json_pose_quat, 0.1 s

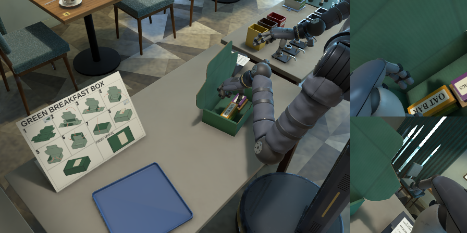R 406 -231 219, 44 20 -88, 79 38 48, 96, tips 15 -12 123, 24 105 124, 7 106 125, -10 40 66, -21 39 60. L 420 50 125, 0 0 -100, -100 -2 0, 50, tips 15 -14 125, 24 -79 126, 6 -79 126, -10 -40 66, -21 -40 59. Base. Camera 37 1020 1071, 39 -57 -72, -82 -57 0
{"right": {"position": [0.406, -0.231, 0.219], "rotation": [0.136, 0.517, 0.820, 0.206], "gripper": 0.096, "thumb": [0.015, -0.012, 0.123], "index": [0.024, 0.105, 0.124], "middle": [0.007, 0.106, 0.125], "ring": [-0.010, 0.040, 0.066], "little": [-0.021, 0.039, 0.060]}, "left": {"position": [0.420, 0.050, 0.125], "rotation": [0.000, 0.714, -0.700, 0.001], "gripper": 0.050, "thumb": [0.015, -0.014, 0.125], "index": [0.024, -0.079, 0.126], "middle": [0.006, -0.079, 0.126], "ring": [-0.010, -0.040, 0.066], "little": [-0.021, -0.040, 0.059]}, "base": [0.000, 0.000, 0.000]}

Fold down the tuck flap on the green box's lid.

{"right": {"position": [0.410, -0.194, 0.230], "rotation": [0.151, 0.523, 0.807, 0.231], "thumb": [0.016, -0.012, 0.123], "index": [0.024, 0.106, 0.124]}, "left": {"position": [0.410, 0.059, 0.123], "rotation": [0.020, 0.714, -0.700, 0.020], "gripper": 0.039, "thumb": [0.015, -0.020, 0.125], "index": [0.024, -0.074, 0.125], "middle": [0.006, -0.074, 0.125], "ring": [-0.010, -0.041, 0.066], "little": [-0.022, -0.040, 0.058]}}
